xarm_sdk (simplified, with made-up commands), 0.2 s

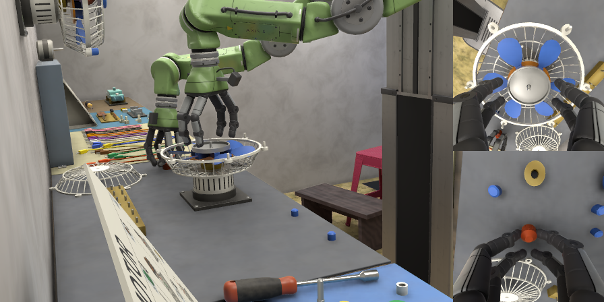R 511 -314 22, 18 11 -98, -51 86 0, 21, tips 18 -17 146, 18 19 147, -18 11 144, -18 -11 144. L 457 -1 142, 0 -1 -100, 86 51 0, 85, tips 19 50 147, 18 -50 146, -18 -50 147, -18 50 146. Base. Camera 753 1069 355, -29 -93 -22, -95 31 -7
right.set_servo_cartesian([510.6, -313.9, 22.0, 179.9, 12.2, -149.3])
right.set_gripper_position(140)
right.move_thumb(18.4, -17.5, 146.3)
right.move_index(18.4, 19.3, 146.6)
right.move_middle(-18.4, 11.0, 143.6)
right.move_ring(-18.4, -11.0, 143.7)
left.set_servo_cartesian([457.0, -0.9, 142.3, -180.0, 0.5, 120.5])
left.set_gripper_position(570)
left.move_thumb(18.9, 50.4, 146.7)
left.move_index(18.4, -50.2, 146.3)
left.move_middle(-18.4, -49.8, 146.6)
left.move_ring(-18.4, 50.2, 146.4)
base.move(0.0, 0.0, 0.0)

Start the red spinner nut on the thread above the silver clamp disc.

right.set_servo_cartesian([510.6, -313.8, 22.2, 179.9, 12.2, -149.3])
right.set_gripper_position(38)
right.move_thumb(18.4, -8.9, 143.7)
right.move_index(18.4, 7.2, 142.5)
right.move_middle(-18.4, 6.6, 142.9)
right.move_ring(-18.4, -6.5, 143.0)
left.set_servo_cartesian([457.1, -1.0, 142.3, -180.0, 0.5, 120.5])
left.set_gripper_position(575)
left.move_thumb(18.9, 50.5, 146.7)
left.move_middle(-18.4, -50.0, 146.6)
left.move_ring(-18.4, 50.8, 146.3)
base.move(0.0, -0.1, 0.0)
